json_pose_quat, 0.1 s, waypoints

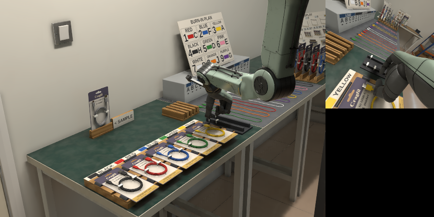R 418 -317 46, 16 1 -99, -27 -96 -6, 10, tips 22 35 129, 23 77 131, 8 53 89, -13 48 80. Base. Camera -150 1061 679, 48 -80 -37, -87 -50 -4
{"arm": {"position": [0.418, -0.317, 0.046], "rotation": [0.017, -0.987, 0.139, -0.081], "gripper": 0.010, "thumb": [0.022, 0.035, 0.129], "index": [0.023, 0.077, 0.131], "middle": [0.008, 0.053, 0.089], "ring": [-0.013, 0.048, 0.080]}, "base": [0.000, 0.000, 0.000]}

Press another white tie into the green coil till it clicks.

{"arm": {"position": [0.416, -0.376, 0.028], "rotation": [-0.003, -0.987, 0.138, -0.077], "gripper": 0.011, "thumb": [0.022, 0.035, 0.128]}, "base": [0.000, 0.000, -0.001]}
